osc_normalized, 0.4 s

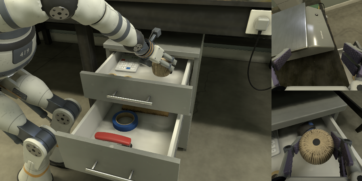R 500 248 270, 28 71 -64, 93 -36 0, 70. L 437 401 608, 81 6 -59, -10 -97 -24, 120. Camera 653 -535 683, -27 78 -57, 95 31 -3

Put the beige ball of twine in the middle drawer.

[0.031, -0.353, 0.335, -0.005, -0.002, -0.248, -0.01, 0.000, 0.000, 0.000, 0.000, 0.000, 0.000, -1.00]
